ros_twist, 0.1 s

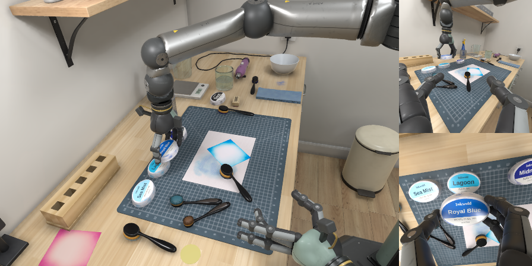R 604 -524 846, 4 -4 -100, -75 -66 0, 91, tips 0 -57 144, 23 43 147, 0 52 146, -23 39 147. L 471 -149 902, 0 -100 0, -100 0 0, 84, tips 0 51 145, 23 -103 129, 0 -50 147, -23 -102 129. Camera 758 122 1393, -31 -73 -61, -90 43 -7

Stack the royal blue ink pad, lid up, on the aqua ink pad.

right_twist: {linear: {x: -0.004, y: -0.004, z: 0.000}, angular: {x: 0.00, y: 0.00, z: 0.00}}
right_gripper: {position: 0.076}
right_thumb: {thumb_x: 0.000, thumb_y: 0.000, thumb_z: 0.000}
right_index: {index_x: 0.000, index_y: 0.000, index_z: 0.000}
right_middle: {middle_x: 0.000, middle_y: 0.000, middle_z: 0.000}
right_ring: {ring_x: 0.000, ring_y: 0.000, ring_z: 0.000}
left_twist: {linear: {x: -0.008, y: -0.003, z: 0.004}, angular: {x: 0.00, y: 0.00, z: 0.00}}
left_gripper: {position: 0.084}
left_thumb: {thumb_x: 0.000, thumb_y: 0.000, thumb_z: 0.000}
left_index: {index_x: 0.000, index_y: 0.000, index_z: 0.000}
left_middle: {middle_x: 0.000, middle_y: 0.000, middle_z: 0.000}
left_ring: {ring_x: 0.000, ring_y: 0.000, ring_z: 0.000}
